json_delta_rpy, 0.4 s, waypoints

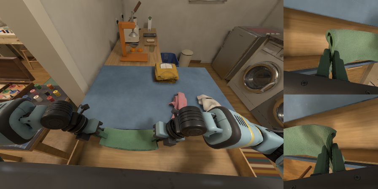R 329 -50 871, 0 43 -90, -1 -90 -43, 8. L 330 189 870, 0 -44 -90, 0 -90 44, 7. Base. Head 3 48. Camera 182 4 1333, 67 3 -74, 5 -100 0

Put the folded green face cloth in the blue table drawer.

{"right": {"position": {"x": -5.2, "y": -1.1, "z": -109.8}, "rotation": {"roll": 0.1, "pitch": 0.0, "yaw": 0.1}, "grip": 0.04}, "left": {"position": {"x": -2.8, "y": 0.9, "z": -108.9}, "rotation": {"roll": 0.0, "pitch": 0.0, "yaw": 0.5}, "grip": 0.06}}
